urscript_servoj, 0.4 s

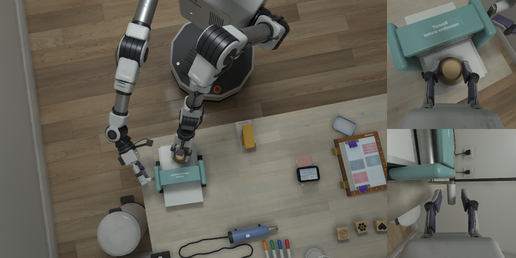R joints 99 -19 35 100 -44 -18, 804 152 111, 44 86 -25, 20 18 96, 44. L joints 139 -15 112 41 14 168, 648 218 86, 64 20 -74, 30 -95 0, 46. Torso joints 504. Camera 628 264 1246, -9 -5 -99, -56 83 1
servoj([1.7341, -0.3343, 0.6196, 1.7474, -0.7669, -0.3217]) # right
rq_move(138) # right
servoj([2.4306, -0.2625, 1.9478, 0.7219, 0.2453, 2.9319]) # left
rq_move(133) # left
set_torso([0.504])

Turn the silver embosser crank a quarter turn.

servoj([1.6775, -0.3402, 0.5074, 1.6819, -0.7416, -0.2452]) # right
rq_move(139) # right
servoj([2.4321, -0.2613, 1.9476, 0.7249, 0.2420, 2.9281]) # left
rq_move(165) # left
